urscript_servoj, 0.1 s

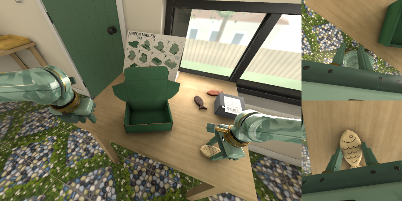R joints 96 70 -112 130 94 -70 -5, 370 -256 14, 2 20 -98, 100 -7 1, 47. L joints 117 60 -108 131 108 -92 100, 439 240 137, 21 0 -98, 1 -100 1, 30. Torso joints 249. Base. Head 0 46. Camera 185 0 504, 70 0 -72, 0 -100 0
servoj([1.6750, 1.2286, -1.9571, 2.2735, 1.6370, -1.2243, -0.0821]) # right
rq_move(147) # right
servoj([2.0334, 1.0449, -1.8882, 2.2861, 1.8870, -1.6050, 1.7403]) # left
rq_move(186) # left
set_torso([0.249])
set_base([0.000, 0.000, 0.0000])
set_head([0.0014, 0.7977])

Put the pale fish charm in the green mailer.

servoj([1.7383, 1.2532, -1.9308, 2.3159, 1.7248, -1.2958, -0.0598]) # right
rq_move(170) # right
servoj([2.0339, 1.0469, -1.8882, 2.2882, 1.8867, -1.6052, 1.7406]) # left
set_base([0.000, 0.000, 0.0003])
set_head([-0.0004, 0.8001])
